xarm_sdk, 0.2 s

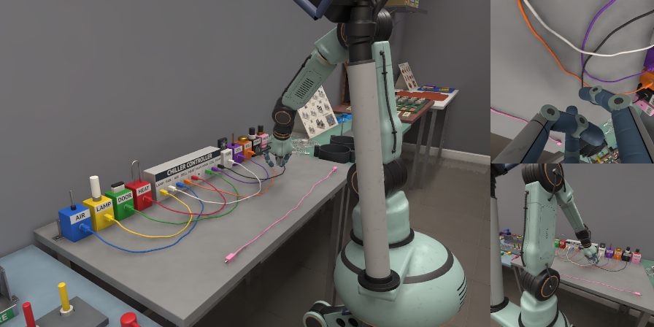R 352 -153 897, 28 -34 -90, 55 -71 44, 29, tips 0 28 102, 17 9 147, -17 9 146. Base. Camera -253 933 1354, 53 -77 -34, -82 -57 1
arm.set_servo_cartesian([351.7, -152.5, 897.1, 153.9, -0.6, 38.0])
arm.set_gripper_position(171)
arm.move_thumb(0.0, 28.3, 102.3)
arm.move_index(16.9, 9.3, 146.7)
arm.move_middle(-17.0, 9.1, 146.5)
base.move(0.0, 0.0, 0.0)

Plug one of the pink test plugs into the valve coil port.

arm.set_servo_cartesian([329.0, -205.2, 897.3, 153.9, -0.3, 31.2])
arm.set_gripper_position(172)
arm.move_thumb(0.0, 28.2, 101.8)
arm.move_index(17.4, 9.0, 146.8)
arm.move_middle(-17.6, 8.3, 146.4)
